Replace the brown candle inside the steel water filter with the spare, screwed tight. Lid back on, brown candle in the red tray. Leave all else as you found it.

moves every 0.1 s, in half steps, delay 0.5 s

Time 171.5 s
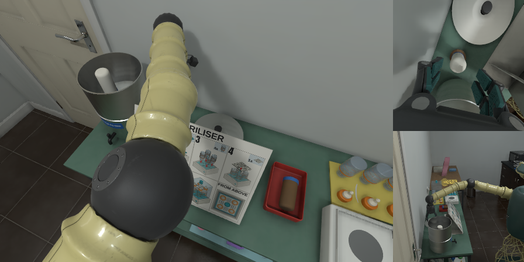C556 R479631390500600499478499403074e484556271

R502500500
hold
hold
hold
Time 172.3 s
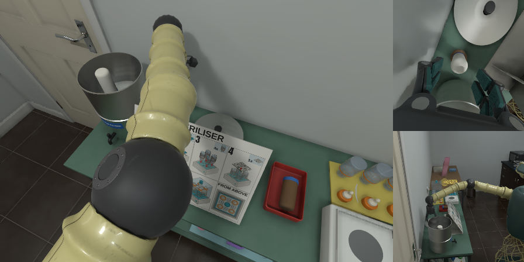C556 R479631391500600500478500402074e484556272

R500528498500500500500e508520501
R500536498
R500540498
R500546498
R500550500
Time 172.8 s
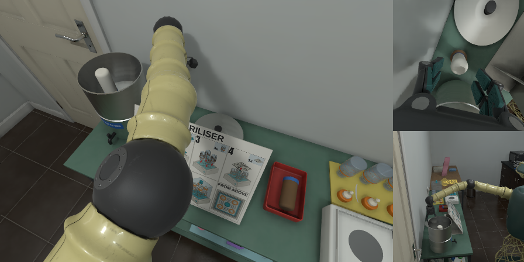C556 R479633391500600500479500402071e484557272

R500546500
R500536500
R500524498
R500514498
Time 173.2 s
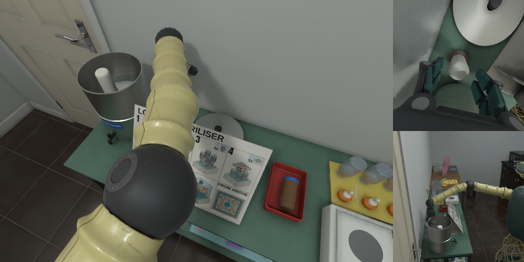C556 R479641390500600500479500402071e485561272

R500506500
hold
hold
R500498500500500500460
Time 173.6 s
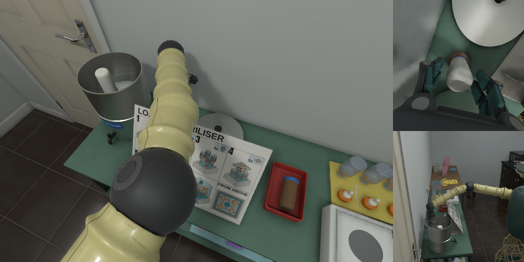C556 R479650390500600500479500402071e485565273

R500498500500500500460
R498500500500500500460
R498500500500500500460
R500500500500500500490
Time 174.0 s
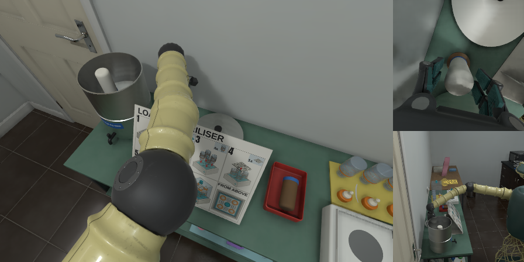C556 R479652390500600500479500402071e485566273

R500500500500500500490
R500500500500500500490
hold
hold
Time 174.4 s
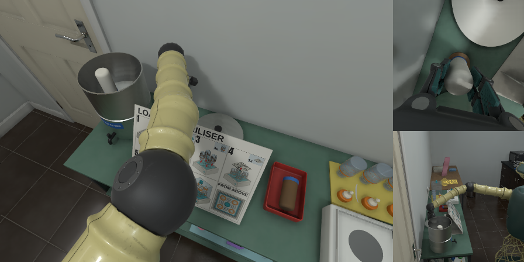C556 R479652390500600500478500402047e485566273

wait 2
R500492500
R500484500
R498466500e503490495
R498450498
R500428500
R500410500
R500398500
R500396500e491460493
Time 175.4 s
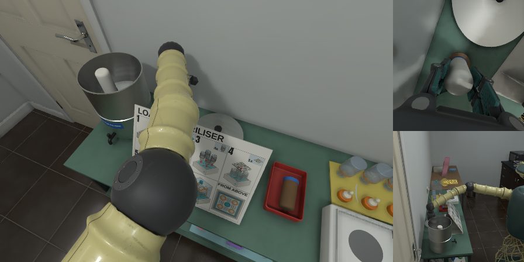C556 R479650390500600500479500402046e485565273

R500396500
R498396500
R494396501500494500500
R488404500500488500500
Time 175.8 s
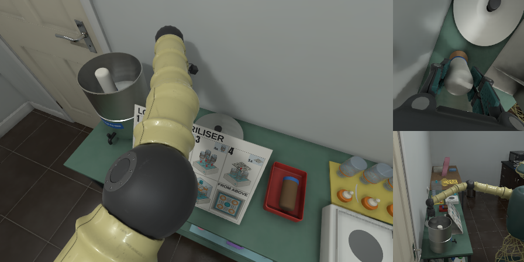C556 R479636390500600500479500402046e485558271

R484412498498480500500e482474498
R477420497498472500500
R467428496500462500500
R457432494500452500500
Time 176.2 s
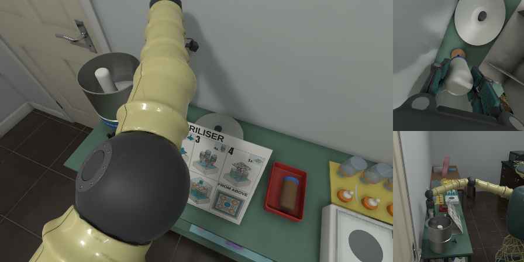C556 R479613390500600500479500402046e482549270

R448442491500440500500
R442450492500432500500
R436460490500424502500e492486499
R428464490498414502500e492492499
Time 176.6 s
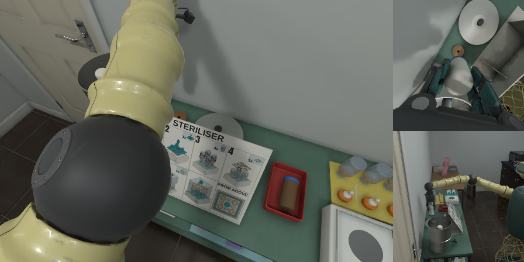C556 R476594390500600500493500400046e478542270

R424468488498408502500e488490502
R422470488500406502500e486488502
R422470488500406502500e484492502
R424476488500410500500e483494506
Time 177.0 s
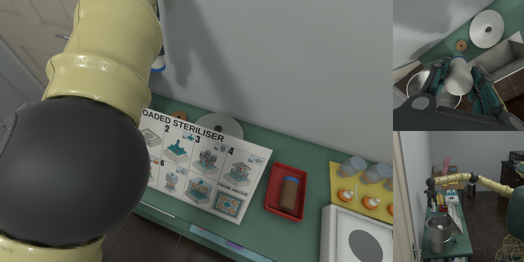C556 R465581388501600500536500407046e474535269

R440498492500430500500
R461520493498452502500
R483520496498476502500
hold
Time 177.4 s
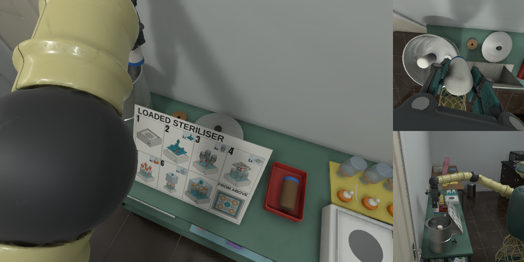C556 R449574386500600500587500451046e472533269

hold
hold
hold
hold
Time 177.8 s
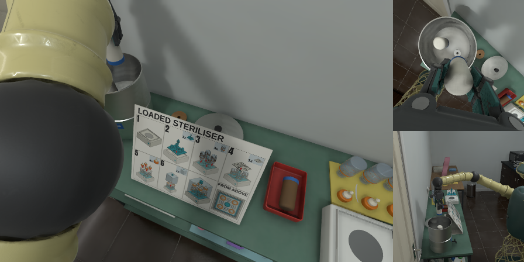C556 R436573384500600500600500502046e470533270

R498508500500498500500
R498520500500494500500
R499540504500490500500
R499556506500488500500e515528506
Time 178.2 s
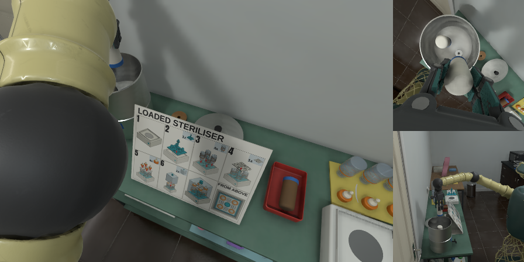C556 R435574383500600500600500505046e470533270

R499568504500488500500e519536507
R499574504500488500500
R498576502500490500500
R498572502500494500500
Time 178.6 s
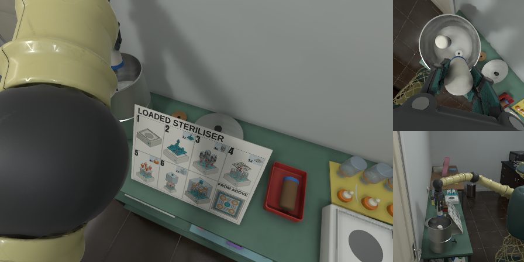C556 R435577384500600500600500507046e471534270

R500570500500496500500e515534506
R500564500e517536504
R500554500
R500542498
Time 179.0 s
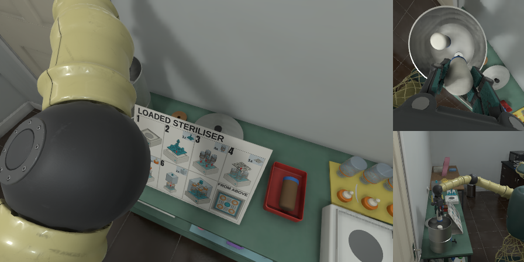C556 R435591385500600499599500517046e474541272

R498528498
R498520498
R500514500
R500510500
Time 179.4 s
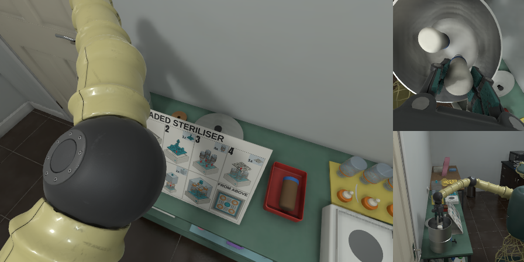C556 R435607385500600500598500520046e477548273

R500506498
R498504500
hold
hold
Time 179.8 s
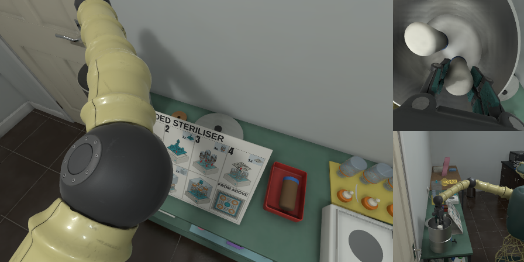C556 R435614385500600500598500520046e478551273

R498504502500512500500
R498504502500526500500
R498504502500548500500e498496498
R498504502500572500500
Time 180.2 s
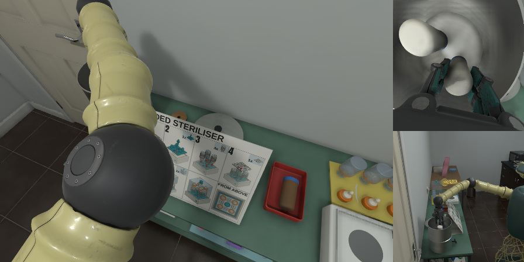C556 R435616385500600500598500520047e478551273

R498504502500590500500
R498504502500600500500
R498504500500604498500
R498504500500608498500
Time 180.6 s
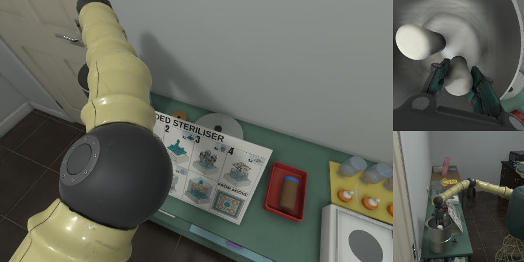C556 R435616385500600500600500506047e478551273

R498504500500606498500e486476498
R498504500500606498500
R500504500500606498500e480476503
R500504500500606498500
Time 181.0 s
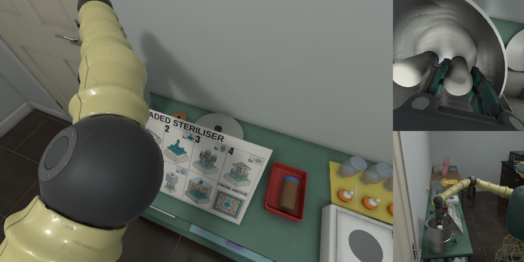C556 R435616385499600500581500441046e476547273

R500504500498606498500e476476501
R500504500497606496500
R500504500498606498500e472476504
R500504500498610498500
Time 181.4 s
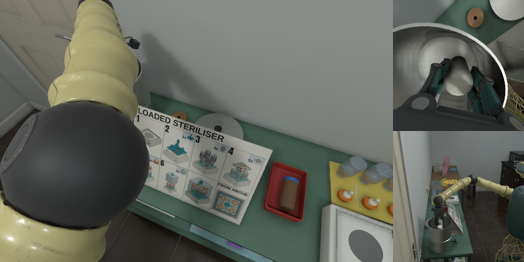C556 R435616385499600500514501401046e473540272

R500504500498610498500e468476502
R500504500498610498500
R500504500498610498500e466478503
R500504500498612498500
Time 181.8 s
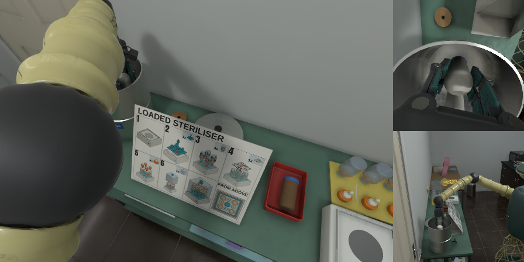C556 R435616385499600501438500421046e468534271

R502504500498612498500
R502504500498610498500e458480504
R502506500498610498500
R502504500498610498500
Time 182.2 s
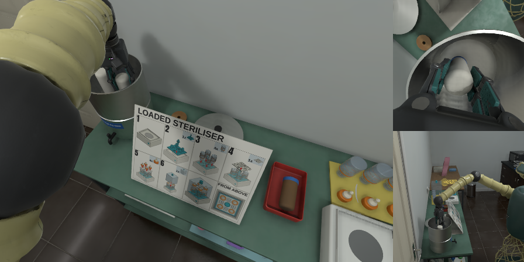C556 R435616385499600501400499493046e462528271

R502504500498612498500e450482507
R502504500497612496500
R502504500497612496500e448488507
R502504500495610497500
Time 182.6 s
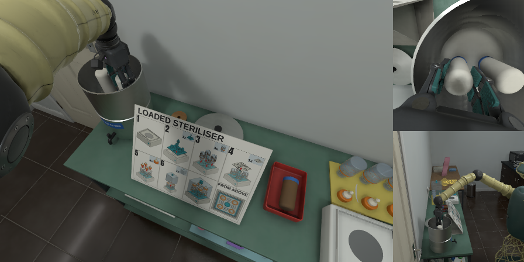C556 R435616385499600501428499570046e454523271

R502504500496610499500
R502504500496610499500
R504504499496606499500e449500509
R504504499496596499500
